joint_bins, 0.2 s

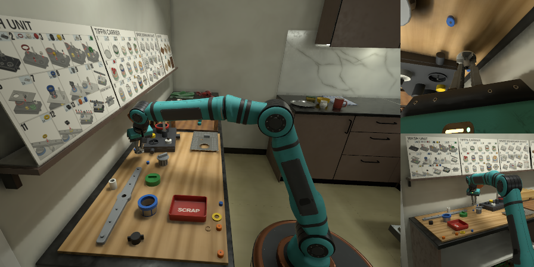R joints 14 21 78 -15 63 42, 896 -264 81, 24 -30 -92, 78 63 0, 14. Camera 574 646 579, 1 -91 -42, -100 -2 2

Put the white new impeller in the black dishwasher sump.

129 128 127 128 129 128 19
